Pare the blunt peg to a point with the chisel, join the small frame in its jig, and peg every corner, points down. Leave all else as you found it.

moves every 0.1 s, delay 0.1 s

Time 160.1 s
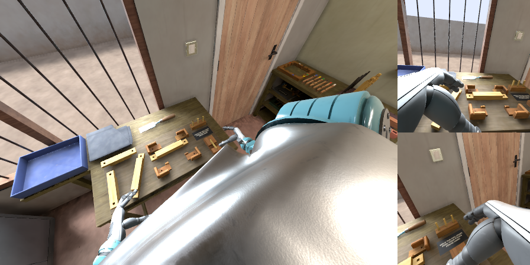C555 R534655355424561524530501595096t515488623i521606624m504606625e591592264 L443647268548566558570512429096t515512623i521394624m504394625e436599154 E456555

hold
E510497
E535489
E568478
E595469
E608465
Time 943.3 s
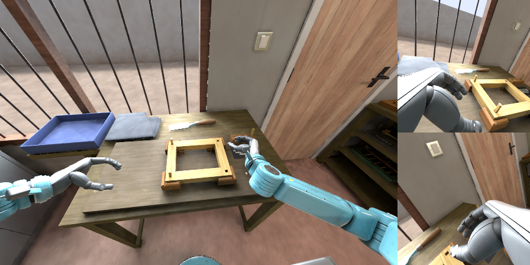C543 R540603348446543572581503559027t515526624i521568625m504568625e608592264 L430598305581558508510500401056t515489624i521418626m504418626e364536222 E491543

R541500520499519498500e496501506
R541499520499519498500e495501507
R540500521499519499500e493501509
R537503522499518499500e491501511
R532507522499516499500
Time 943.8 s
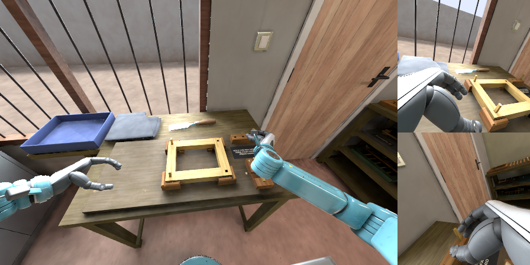C543 R562603359475545585596501528027t515526624i521568625m504568625e606592267 L430598305581558508510500401056t515489624i521418626m504418626e364536222 E491543

R524510520499512499500
R515512517499508499500
R506512512
R502509507
R500504503
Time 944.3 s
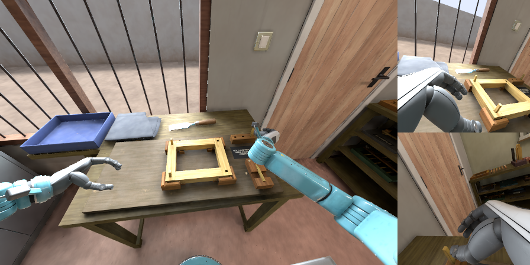C543 R574608369492547588600500509027t515526624i521568625m504568625e601593271 L430598305581558508510500401056t515489624i521418626m504418626e364536222 E491543

hold
hold
R500505504503500500500
R499511508506500500500
R499518514510500501500e486513496
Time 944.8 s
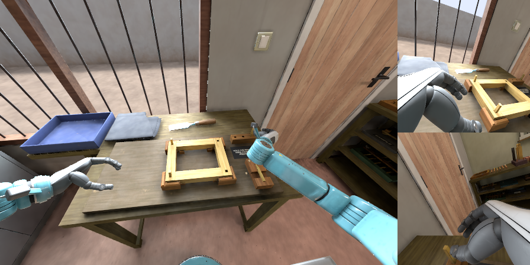C543 R574609370492546589600500509027t515526624i521568625m504568625e600594271 L430598305581558508510500401056t515489624i521418626m504418626e364536222 E491543

R498521518513500502500e477519493
R498521518511499501500e474518495
R498516517508499500500e476513499
R499510514e482508502
R499505510e487505503
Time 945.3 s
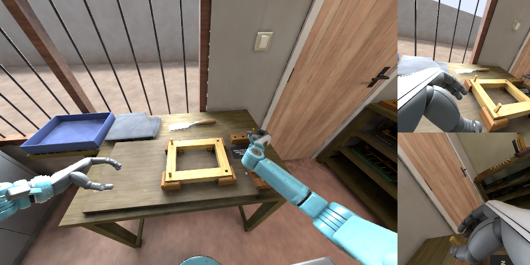C543 R573618379490529595599500510027t515526624i521568625m504568625e589601270 L430598305581558508510500401056t515489624i521418626m504418626e364536222 E491543

hold
hold
hold
R500500500
Rt500502500i500498500m500497500
Rt500505500i500496500m500495500
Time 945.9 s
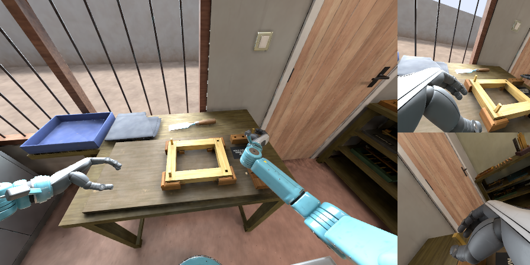C543 R573619381490528595599500510026t515526624i521568625m504568625e586602271 L430598305581558508510500401056t515489624i521418626m504418626e364536222 E491543

hold
Rt500504500i500496500m500495500
Rt500504500i500496500m500495500
Rt500504500i500496500m500495500
Rt500504500i500496500m500495500
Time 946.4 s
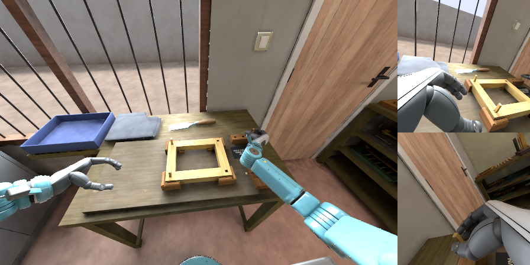C543 R573619381490528595599500510013t515532624i521562625m504560625e586602271 L430598305581558508510500401056t515489624i521418626m504418626e364536222 E491543

Rt500504500i500496500m500495500
Rt500504500i500496500m500495500
Rt500499500i500496500m500500499
Ri500495500
Rt500506498i500498499m500496498
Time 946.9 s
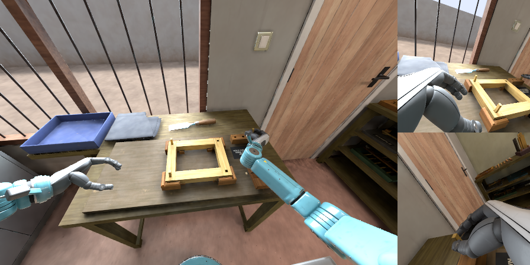C543 R573619381490528595599500510008t515534625i521557626m504557626e586602271 L430598305581558508510500401056t515489624i521418626m504418626e364536222 E491543

Rt501517495i499494497m500493498
Rt502524491i499490495m500491497
Rt502524491i499488495
Rm501490496
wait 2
Rm500490495
